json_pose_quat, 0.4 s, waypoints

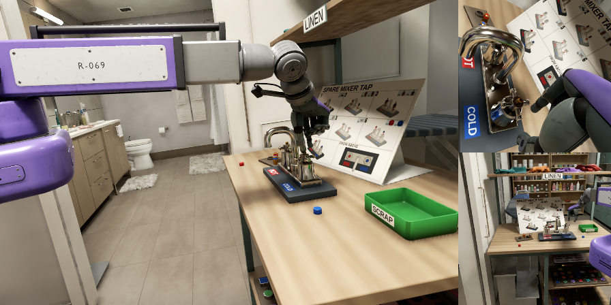R 666 -153 142, 0 0 -100, 91 42 0, 15, tips 15 23 122, 15 72 123, 7 35 85, -8 30 77, -18 32 68. Base. Camera 180 -666 304, 45 87 -22, 87 -48 -13
{"arm": {"position": [0.666, -0.153, 0.142], "rotation": [0.001, -0.536, -0.844, 0.002], "gripper": 0.015, "thumb": [0.015, 0.023, 0.122], "index": [0.015, 0.072, 0.123], "middle": [0.007, 0.035, 0.085], "ring": [-0.008, 0.030, 0.077], "little": [-0.018, 0.032, 0.068]}, "base": [0.000, 0.000, 0.000]}

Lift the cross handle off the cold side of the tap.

{"arm": {"position": [0.687, -0.119, 0.148], "rotation": [-0.002, -0.528, -0.849, 0.003], "gripper": 0.016, "thumb": [0.016, 0.024, 0.122], "middle": [0.006, 0.036, 0.087], "ring": [-0.008, 0.031, 0.077], "little": [-0.018, 0.033, 0.071]}}
